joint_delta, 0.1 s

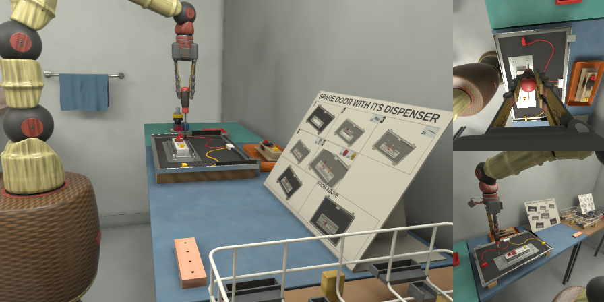R joints -28 -1 19 87 0 74 116, 493 243 191, 0 0 -100, 100 3 0, 30. Torso joints 80. Camera 431 -1037 301, 17 95 -25, 99 -17 2

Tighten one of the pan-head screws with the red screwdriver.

R499499500501501499201470
